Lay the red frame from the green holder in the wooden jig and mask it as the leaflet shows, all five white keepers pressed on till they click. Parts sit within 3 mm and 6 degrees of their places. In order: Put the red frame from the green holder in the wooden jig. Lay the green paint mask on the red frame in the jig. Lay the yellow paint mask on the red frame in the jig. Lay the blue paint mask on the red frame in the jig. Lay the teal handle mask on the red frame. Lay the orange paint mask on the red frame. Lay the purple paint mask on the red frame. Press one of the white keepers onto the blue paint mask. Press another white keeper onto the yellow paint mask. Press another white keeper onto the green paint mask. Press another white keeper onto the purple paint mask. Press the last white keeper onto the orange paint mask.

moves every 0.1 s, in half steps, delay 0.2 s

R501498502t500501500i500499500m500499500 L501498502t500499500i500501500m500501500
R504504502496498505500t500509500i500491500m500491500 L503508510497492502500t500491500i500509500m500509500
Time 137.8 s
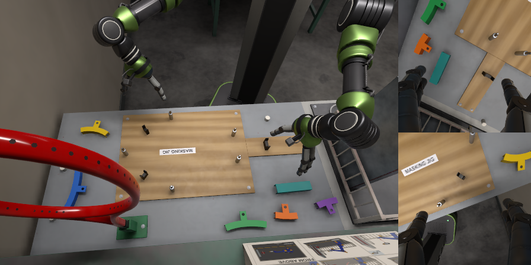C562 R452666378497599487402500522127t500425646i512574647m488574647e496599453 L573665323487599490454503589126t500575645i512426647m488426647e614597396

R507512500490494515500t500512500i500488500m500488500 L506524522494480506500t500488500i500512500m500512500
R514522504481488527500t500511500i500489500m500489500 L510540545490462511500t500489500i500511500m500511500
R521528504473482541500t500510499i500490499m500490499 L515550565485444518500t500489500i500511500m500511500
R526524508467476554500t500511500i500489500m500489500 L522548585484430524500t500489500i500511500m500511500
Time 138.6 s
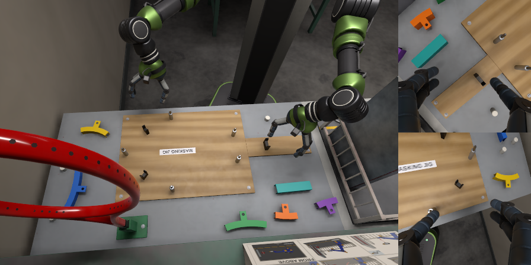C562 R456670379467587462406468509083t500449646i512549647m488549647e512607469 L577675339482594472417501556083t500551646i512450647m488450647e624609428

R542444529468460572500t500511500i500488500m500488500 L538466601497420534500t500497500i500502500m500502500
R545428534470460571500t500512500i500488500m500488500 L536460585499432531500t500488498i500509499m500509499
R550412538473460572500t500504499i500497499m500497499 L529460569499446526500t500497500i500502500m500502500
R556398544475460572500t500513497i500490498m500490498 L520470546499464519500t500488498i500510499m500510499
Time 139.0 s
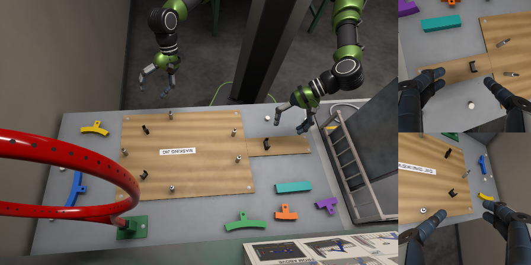C562 R462663383449561440424435499056t500463646i512535647m488535647e527610486 L583671354480590462402484515065t500541646i512459647m488459647e630608456

R561388545478460573500t500503500i500498500m500498500 Lt500502500i500500501m500500501
R565378548478460573500t500510498i500492499m500492499 L506492510i500499500m500499500
R568372548480460572500t500497501i500501501m500501501
R566374549482464568500t500497501
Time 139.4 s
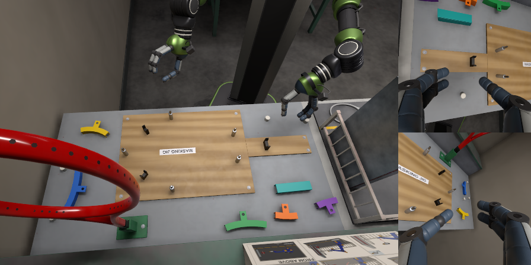C562 R471645389446531422456411495042t500471645i512529646m488529646e538607505 L586668360479589459403477500056t500537645i512463647m488463647e632606466

R561382545485468562500
R553402539490476550500
R540426528492482537500
R525452518494488525500
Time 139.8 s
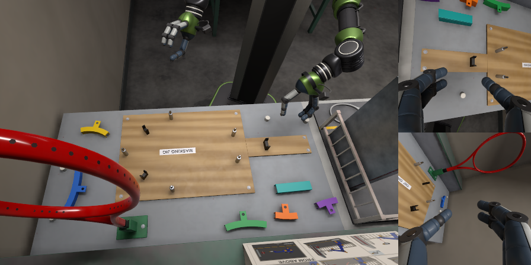C562 R481626396455507411489401498045t500469645i512530647m488530647e546601521 L586668360479588459403476500060t500539645i512462647m488462647e632606466

hold
R505490504
hold
hold
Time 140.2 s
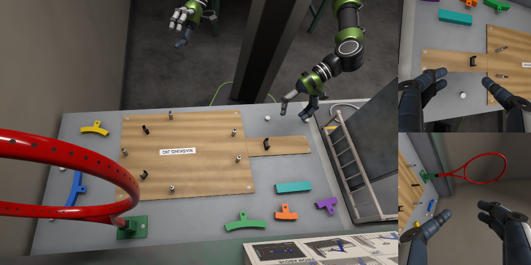C562 R484620398460500409500400500045t500469646i512530647m488530647e547598525 L586668360479588459403476500060t500539645i512462647m488462647e632606466

hold
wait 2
B504497503
B510491508
B518485514
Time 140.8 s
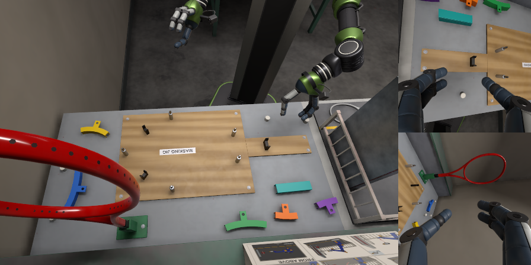C562 R484619398460500408500400500045t500469646i512530647m488530647e547598525 L586667360479588458403476500060t500539645i512462647m488462647e632606466

B524479520
B531474525
B536469529
B542465532
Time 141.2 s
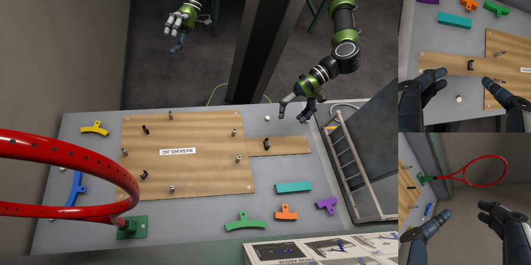C562 R478619387465500406500400500045t500469646i512530647m488530647e533598517 L581667355481588457403476494060t500539645i512462647m488462647e621606463

R499500498 B546462536
B550460539
B552458542
B554456543
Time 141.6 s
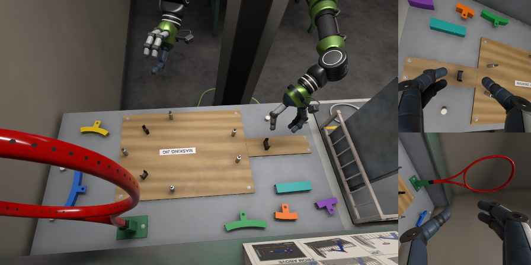C562 R466619364475500403500400500045t500469646i512530647m488530647e507598500 L572667343486588455404476484060t500539645i512462647m488462647e601606455

B555455543
B555455543
B553456542
B551458541
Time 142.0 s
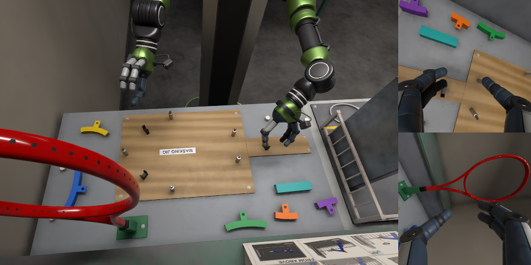C562 R455620335488500401500400500045t500469646i512530647m488530647e479598475 L563667328492588454407477472060t500539645i512462647m488462647e577606443

B548461538
B545464535
B540467532
B534471528
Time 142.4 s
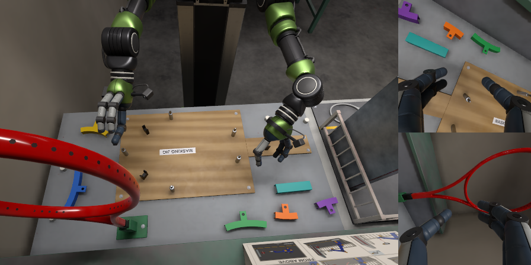C562 R448620308499500400500400500045t500469646i512530647m488530647e456598450 L557668314497589454411477461060t500539645i512462647m488462647e558606430

B528476523
B522482517
B515487512
B507493506
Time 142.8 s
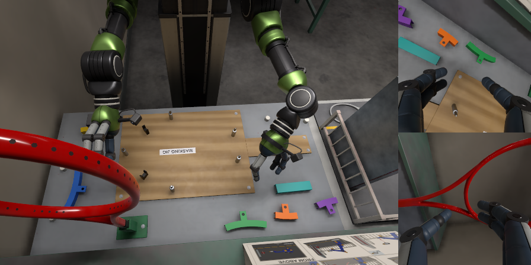C562 R446620291506500400500400500045t500469646i512530647m488530647e444598434 L554668304500589454414477455060t500539645i512462647m488462647e547606421

hold
hold
hold
hold
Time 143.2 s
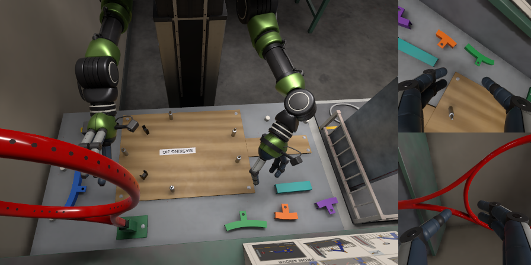C562 R446620290508500400500400500045t500469646i512530647m488530647e442598431 L554667304501588453414477454060t500539645i512462647m488462647e545606419

hold
hold
R496500477
R495498456
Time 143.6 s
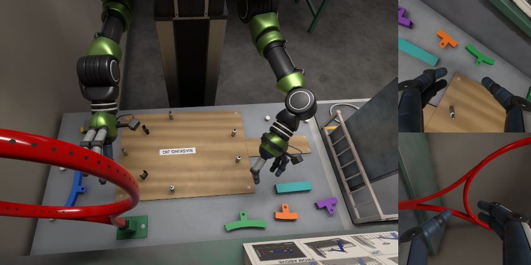C562 R447620289507500400500400500045t500469646i512530647m488530647e442598431 L554668304501588453414477454060t500539645i512462647m488462647e545606419

R496496438
R498496429502498499500
R498498445
R499498466
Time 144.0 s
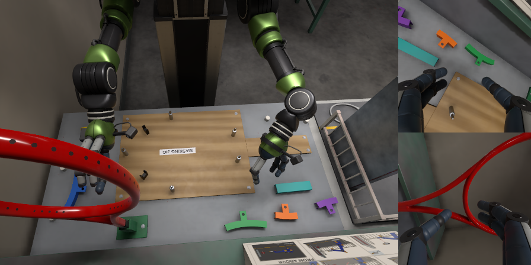C562 R446619281508500400500400500045t500469646i512530647m488530647e443602423 L554668304501588453414476454060t500539645i512462647m488462647e545606419

R499500487500500500500
R499498498
hold
hold
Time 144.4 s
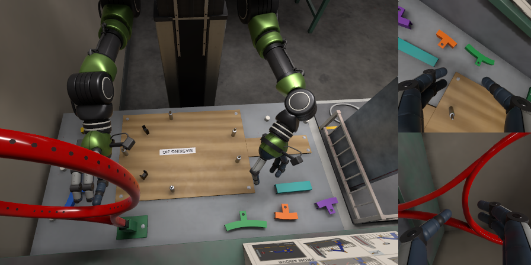C562 R446619277508500400500400500045t500469646i512530647m488530647e443604419 L554668303501588453414477454060t500539645i512462647m488462647e545606419

hold
hold
R502500487t500505500i500495500m500495500
R504498475
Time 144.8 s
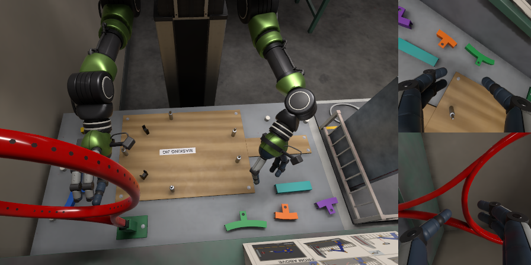C562 R446619277508500400500400500045t500469646i512530647m488530647e443604419 L554668304501588453414476454060t500539645i512462647m488462647e545606419

R506498466t500505500i500495500m500495500
R505498465t500505500i500495500m500495500
R504498475t500505500i500495500m500495500
Rt500505500i500495500m500495500
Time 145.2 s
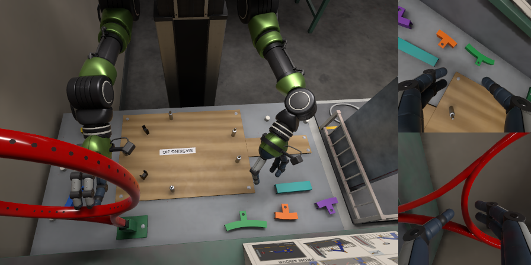C562 R446619273508500400500400500034t500474646i512525647m488525647e442605414 L554668304501588453414477454060t500539645i512462647m488462647e545606419

Rt500505500i500495500m500495500
Rt500505500i500495500m500495500
Rt500505500i500495500m500495500
Rt500505500i500495500m500495500
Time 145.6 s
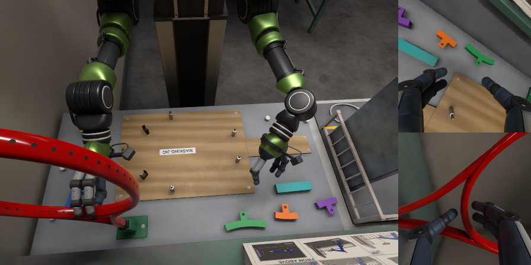C562 R447619271508500400500400500022t500481646i512519647m488519647e442606412 L554668304501588453414477454060t500539645i512462647m488462647e545606419

Rt500505500i500495500m500495500
Rt500505500i500495500m500495500
Rt500505500i500495500m500495500
Rt500501500i500499500m500499500
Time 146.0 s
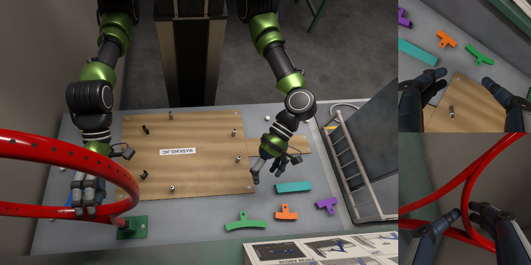C562 R447619271508500400500400500012t500486646i512514647m488514647e442606412 L554668304501588453414477454060t500539645i512462647m488462647e545606419

Rt500510495i500492496m500492496
Rt500519490i500485493m500485493
Rt500525486i500481491m500480491
hold
Rm500481491
hold
Ri500481491
R500498504
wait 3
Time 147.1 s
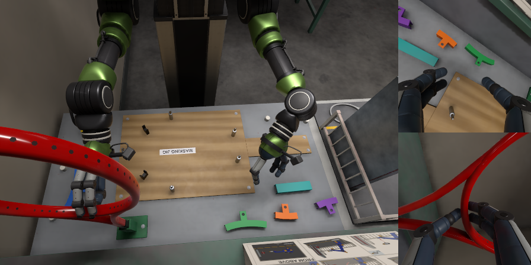C562 R447619271508500400500400500008t500488645i512512646m488512646e442606413 L554668304501588453414477454060t500539645i512462647m488462647e545606419

R499478503
R499456503
R499432503
R501416502
R501410502
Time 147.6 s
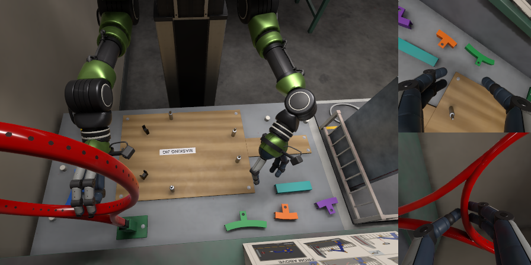C562 R447616271508500400500400500007t500488645i512512646m488512646e442606412 L554668304501588453414477454060t500539645i512462647m488462647e545606419

R501406502
R505400504501502497500
R514398508504504495500
R547422526512512488500
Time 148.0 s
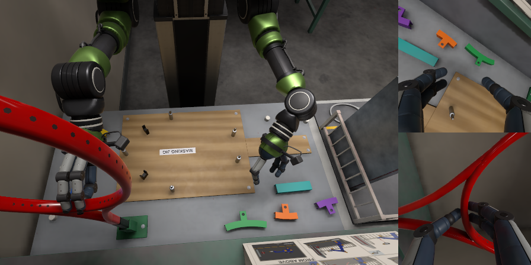C562 R447602271508500400500400500007t500488645i512512646m488512646e442607409 L554668304501588453414477454060t500539645i512462647m488462647e545606419

R584456544522520482500
R608492557526526478500
R614516563529530474500
R609532564529532474500
